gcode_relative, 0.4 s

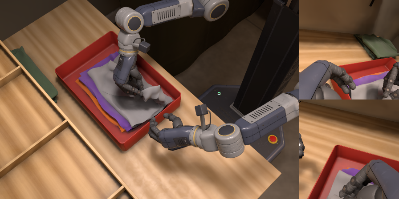R 449 -178 130, -20 47 -86, 97 -4 -24, 0, tips 14 39 125, 24 47 125, 6 49 127, -10 43 56, -22 42 51. L 475 -46 159, -27 -80 -53, -96 24 13, 24, tips 15 -28 124, 24 -66 125, 7 -67 125, -10 -40 66, -21 -39 60. Base. Camera 759 272 1079, -29 -37 -88, -74 67 -4

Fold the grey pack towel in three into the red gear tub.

T1 G91 G1 X2.9 Y-0.4 Z9.9 A4.2 B1.2 C-0.3 S0.0
T2 G91 G1 X-5.2 Y2.7 Z0.9 A-0.1 B0.4 C1.6 S23.9
